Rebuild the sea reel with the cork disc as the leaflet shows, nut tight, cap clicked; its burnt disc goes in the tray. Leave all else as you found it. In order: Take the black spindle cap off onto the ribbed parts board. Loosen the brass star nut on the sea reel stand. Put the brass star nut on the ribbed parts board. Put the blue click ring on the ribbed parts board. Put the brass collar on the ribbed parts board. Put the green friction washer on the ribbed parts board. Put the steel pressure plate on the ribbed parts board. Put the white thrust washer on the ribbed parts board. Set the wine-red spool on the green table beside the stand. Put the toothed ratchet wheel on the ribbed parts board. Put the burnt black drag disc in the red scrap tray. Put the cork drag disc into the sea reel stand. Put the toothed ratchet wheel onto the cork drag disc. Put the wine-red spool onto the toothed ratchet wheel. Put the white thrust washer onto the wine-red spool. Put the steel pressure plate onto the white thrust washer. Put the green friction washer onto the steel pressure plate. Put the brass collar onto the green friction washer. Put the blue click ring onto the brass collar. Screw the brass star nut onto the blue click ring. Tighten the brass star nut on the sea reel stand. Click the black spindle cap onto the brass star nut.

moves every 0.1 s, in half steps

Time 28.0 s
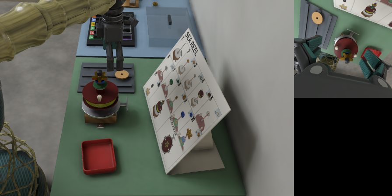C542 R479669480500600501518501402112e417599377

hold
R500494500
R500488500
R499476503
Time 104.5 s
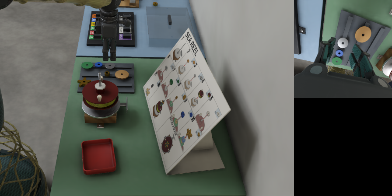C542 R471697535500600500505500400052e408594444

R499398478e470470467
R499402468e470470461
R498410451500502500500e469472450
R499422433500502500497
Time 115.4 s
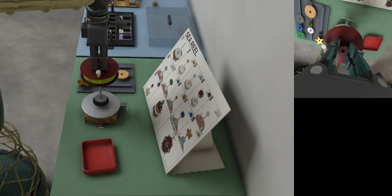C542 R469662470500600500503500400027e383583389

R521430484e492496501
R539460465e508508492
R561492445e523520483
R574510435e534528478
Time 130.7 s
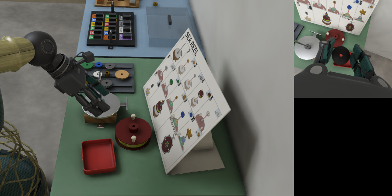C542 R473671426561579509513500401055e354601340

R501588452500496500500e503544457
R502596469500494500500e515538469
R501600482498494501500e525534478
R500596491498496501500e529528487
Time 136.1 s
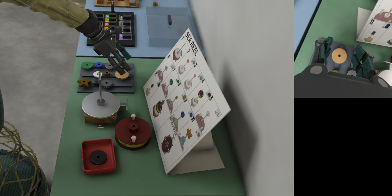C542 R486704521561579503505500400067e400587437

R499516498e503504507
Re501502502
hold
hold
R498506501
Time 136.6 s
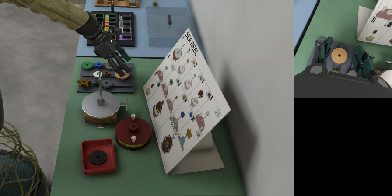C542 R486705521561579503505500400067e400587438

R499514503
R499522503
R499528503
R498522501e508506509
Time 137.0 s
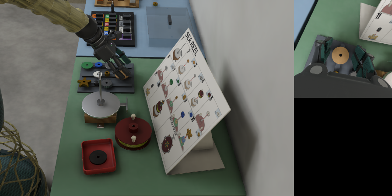C542 R486710521561579503505500400067e401588441

R500514500e506506504
R499506498e503502503
Re501500502
hold
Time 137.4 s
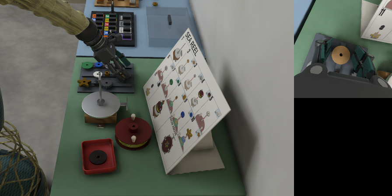C542 R486711521561579503505500400067e402589441

R500500500500500500480
hold
hold
hold
R500498500
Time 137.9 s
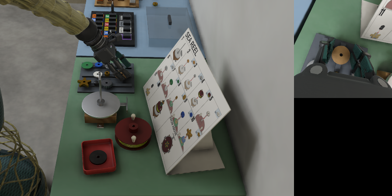C542 R486711521561579503505500400055e402589441

R500488500
R500474500
R500450500e487488475
R500426500e481484462
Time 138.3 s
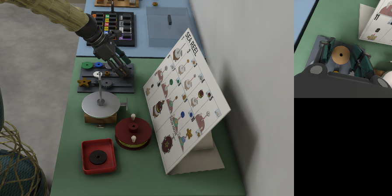C542 R486706521561579503505500400055e400587439

R499406498500502500500e475480454
R498398496e473480453
R497398488e469478450
R494398476e467478445
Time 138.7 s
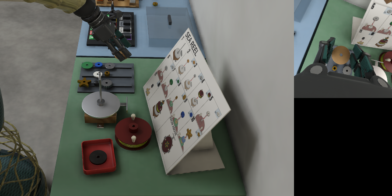C542 R485684520561579502505500400055e394583428

R489406459e463480435
R484416448e461482430
R479430433500502500500e457484423
R477444418e455488417
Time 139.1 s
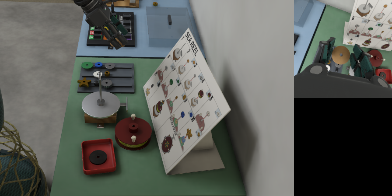C542 R482665508562579502504500400055e385578412

R474458411e452492412
R472474405e452496412
R470486402e452502412
R472494401e452506412
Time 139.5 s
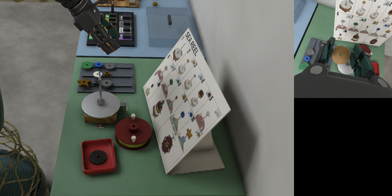C542 R476659488562579503504500400055e374578392

R472502407500502500500e456510421
R476506421e461512432
R485514450
R493520479
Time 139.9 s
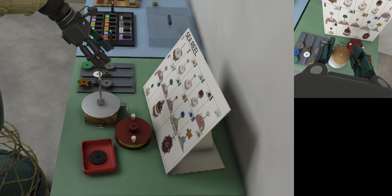C542 R470660471562578503504501400055e366580378

R500516496
R501506502
hold
R500500500
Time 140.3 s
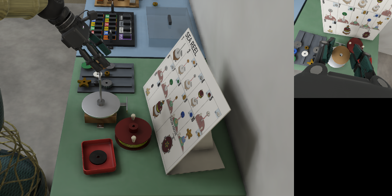C542 R470662470562579502503500400055e366580378

R500502500
R500512500
R500524500
R500530500
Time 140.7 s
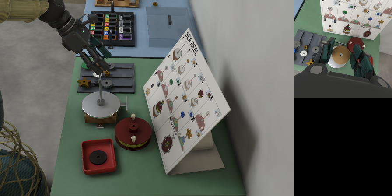C542 R470666470562579502503500400055e367580379

R498528501e512504503
R498522501
R500520500
R501526502
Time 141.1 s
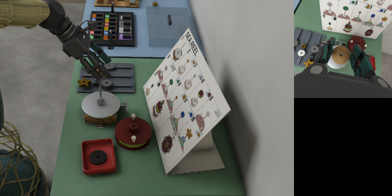C542 R470671470562579502503500400055e369580379

R499538503
R500558500e523504514
R500572500e531508517
R500582500e536508523
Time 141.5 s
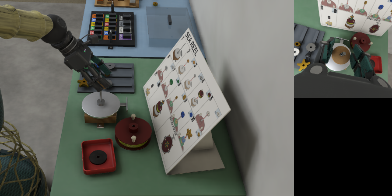C542 R470685470562579502503500400055e373581383

R498578501e537508525
R498572501e536508523
R500562500e535510520
R500544500e525510513
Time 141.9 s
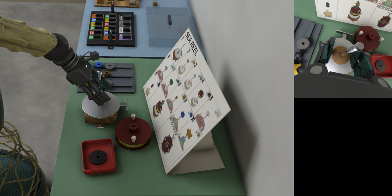C542 R470700470562579502503500400055e381583388

R498524501
R498510501
hold
hold
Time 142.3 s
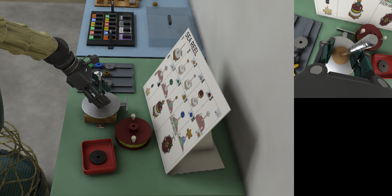C542 R470702470562578502503500400055e383584389

R500500500501500502511
hold
hold
hold
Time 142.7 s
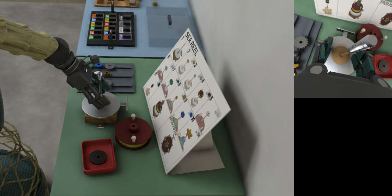C542 R470702470561579502503500400066e383584388

R501492502
R500480500
R498456501
R500430500e461486482
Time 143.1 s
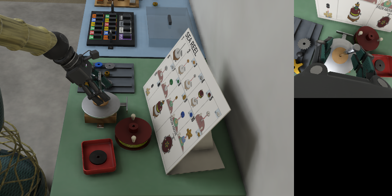C542 R470695470561579502503500400066e380582387

R500410500e456488474
R500400500e454490470
R501396502e457494473
R502398504e464496477
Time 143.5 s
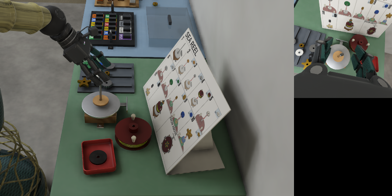C542 R470673470561579502503500400066e370580381

R503416516498500501497e478494494
R503442536499500498497e495490519
R504474564499500498500e514486546
R505500585e528484573
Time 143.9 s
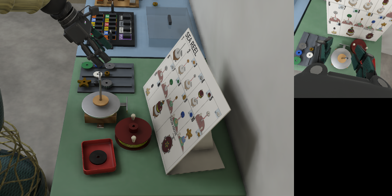C542 R471662480562579502503500400065e369578385

R505524596e536486587
R504544594500498500493e540490592
R503564582e540496587
R502582565e542502580
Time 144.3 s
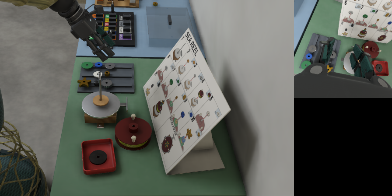C542 R472673499561579502504499400056e377576405

R503594547502498499500e540508572
R500602530e538510566
R498600516e535514559
R499596507500498500500e533516551
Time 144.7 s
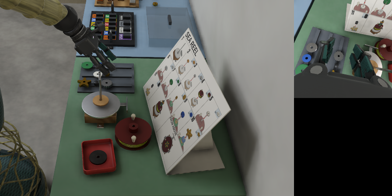C542 R472695505562579502504500400056e386578420

R499580503e528514540
R500552500
R497526499
R497510499
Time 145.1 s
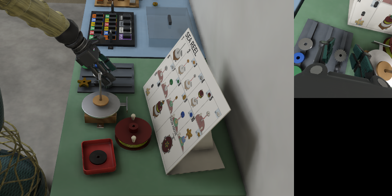C542 R472705506562579503505500400056e390580427

hold
hold
hold
R500510500
R500520500
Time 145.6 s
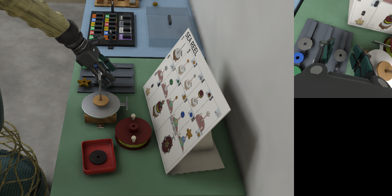C542 R472706505561579503505500400056e391581427

R500522500
R500518500
R500510500
R500504500
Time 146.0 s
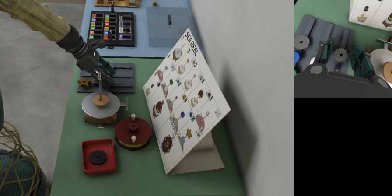C542 R472710505561579503505500400056e392582430

hold
R500498500500500500478
hold
R500500500
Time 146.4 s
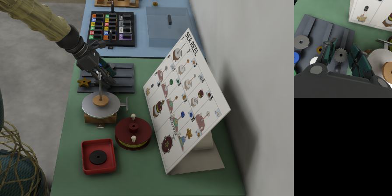C542 R472710505561579503505500400041e392582429

hold
R500498500
R500490500
R500476500500500500490
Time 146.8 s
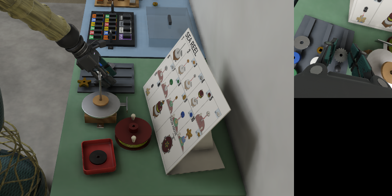C542 R472709505561579503505500400041e392581429

R498452501e483490470
R498432501e476486460
R501414497e469482455
R501404497e466484452
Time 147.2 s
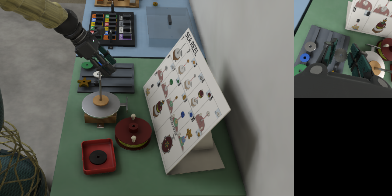C542 R472693505561579503505500400041e387578422

R500400491500502500500e465486445
R499404483e467490445
R501404471e465492439
R499410459e465494435
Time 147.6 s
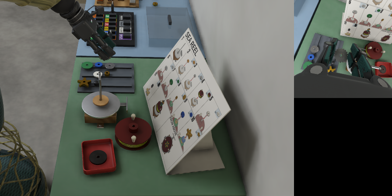C542 R472672500561579502504500400041e379576409

R497422444e464498428
R497434429500502500500e462502423
R496452417e462508418
R496468410e464512418
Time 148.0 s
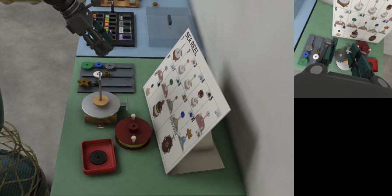C542 R471659484561579502504500400041e371576391

R497484414e467514425
R498498426500502500500e475516439
R498512455
R499520483
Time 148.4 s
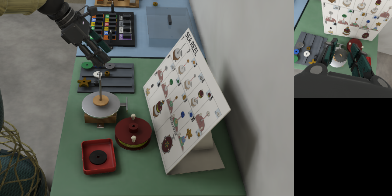C542 R470659470562579502503501400041e365579378

R499514498
hold
hold
hold
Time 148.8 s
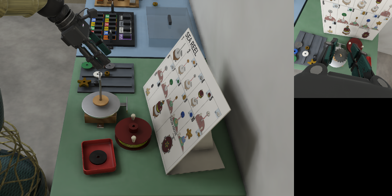C542 R470660470562579502503500400041e365579378

R501512502
R501524502
R501530502
R500528500e512502503
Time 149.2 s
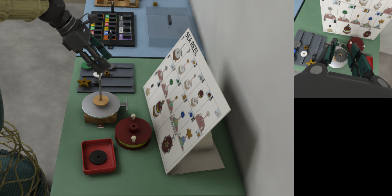C542 R470666470562579502503500400041e366579380

R500524500e512504501
R500520500e508502503
R498522501e507502506
R498534501e510500509
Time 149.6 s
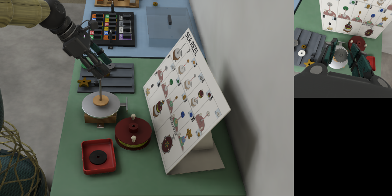C542 R470671470562579502503500400041e368580380

R500552500e520502515
R501568502e527504521
R501578502e532504523
R500580500e535506526
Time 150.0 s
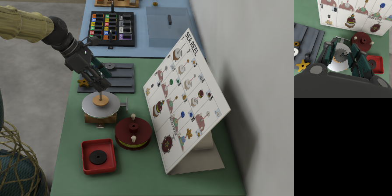C542 R471686470562579502503500400041e374580384

R500570500e535506524
R498560501e531508521
R498540501e523508514
R498524501
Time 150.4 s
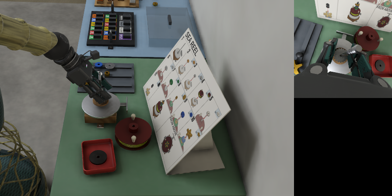C542 R470698470562579502503500400041e380582389

hold
R500502500
hold
hold
R500500500500500500515
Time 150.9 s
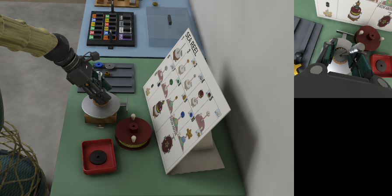C542 R470699470562579502503500400041e381582389

hold
hold
hold
R501492502
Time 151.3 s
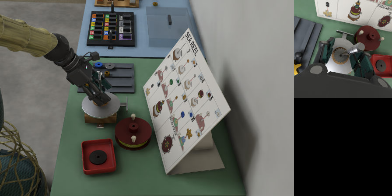C542 R470699470562579502503500400056e381582389

R501480502
R500458500
R500434500e464490479
R498412501e457492471
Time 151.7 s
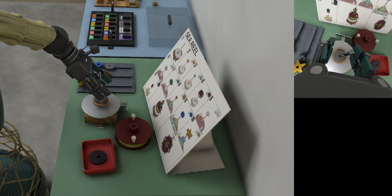C542 R471690470562579502503500400056e376580387

R500402500e456494469
R502400499499500503500e465498470
R505408498499500507500e478504470
R516426486500500511497e497512469
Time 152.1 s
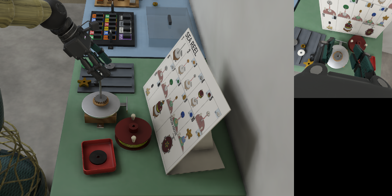C542 R471669470560580502503500400056e368580380

R530454474500500515500e518522466
R547482458500500520493e538534466
R562502442500500524500e551544467
R568520435499500527495e561548469
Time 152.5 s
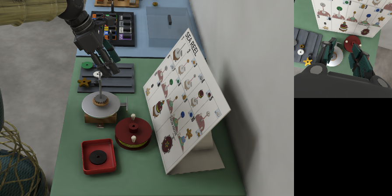C542 R480663461547588502503500400049e375587372

R570534435498500529500e569552474
R563554440498500529500e573554483
R554572448498500531500e573554492
R540582461498500531500e570552500
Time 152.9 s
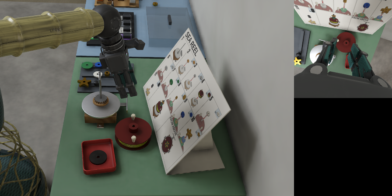C542 R494674447525597501503500400044e391599368

R529592472498502529500e568552505
R519596483498502525500e562550506
R509592492499500522500e553546507
R503572497499500518500e540536506
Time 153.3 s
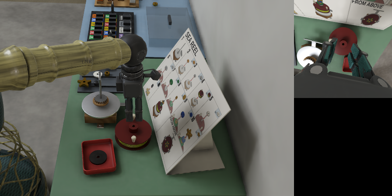C542 R498694443505600500503500400044e405610369

R501548497500500509500
R499526498500500504500
R498510501
hold
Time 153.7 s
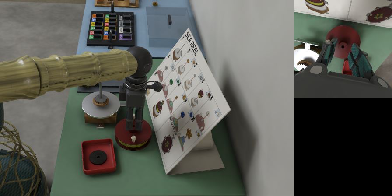C542 R498701442500600500503500400044e408614369

hold
hold
hold
R500506500
R500516500
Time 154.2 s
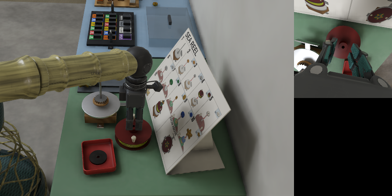C542 R498702442500600500503500400044e408614369

R500526500
R498528501
R498524501
R500516500
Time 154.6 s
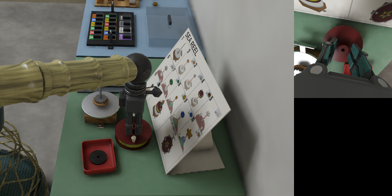C542 R498708442500600500503500400044e410615369

Re505506496
hold
hold
R499500503500500500474
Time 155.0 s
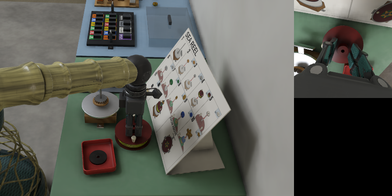C542 R498708442500600500503500400044e410616369

hold
hold
hold
R500498500
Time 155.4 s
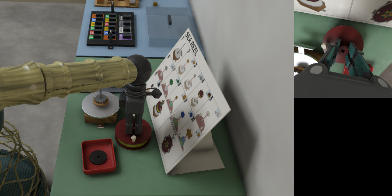C542 R498709443500600500503500400027e410616369

R500488500
R500470500
R500442500e485484500
R498416501e479476503
